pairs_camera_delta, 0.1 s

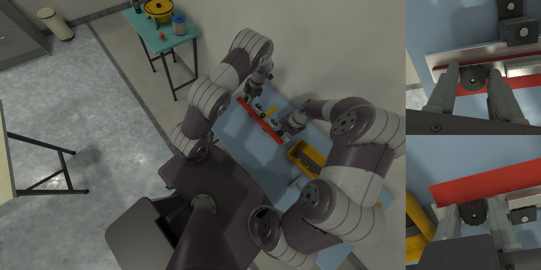R 410 -13 713, 0 38 92, -51 -80 33, 37. L 264 -211 794, 0 37 93, 25 90 -36, 37. Base. Camera 737, 0 -38 -93

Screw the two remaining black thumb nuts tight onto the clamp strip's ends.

R: position x=+1 y=+0 z=+0 rotation rx=+0.0 ry=+0.2 rz=+0.5 grip=-19 | L: position x=-1 y=+0 z=+0 rotation rx=-0.1 ry=+0.0 rz=+0.0 grip=-19
